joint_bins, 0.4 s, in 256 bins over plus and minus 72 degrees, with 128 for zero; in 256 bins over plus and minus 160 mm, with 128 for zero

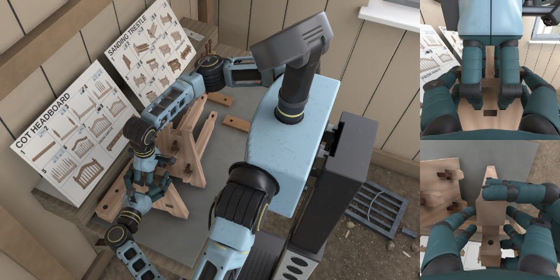R joints 77 -6 -84 77 -105 94 162, 406 120 236, 0 0 -100, -17 98 0, 49, tips 18 -32 131, 19 33 131, -19 33 131, -19 -33 131. L joints -4 52 -19 106 140 -56 -9, 405 127 252, 17 -98 -4, -99 -17 -1, 93, tips 18 55 132, 19 -54 132, -19 -60 133, -19 61 132. Torso joints 814. Base. Camera -14 578 1201, 26 -55 -80, -91 -42 0

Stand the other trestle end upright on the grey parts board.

128 128 128 128 128 128 128 78 128 135 128 128 122 128 128 121 128 128 135 128 129 128 127 128 127 128 129 229 128 163 130 130 75 137 130 84 127 130 166 126 128 128 128 128
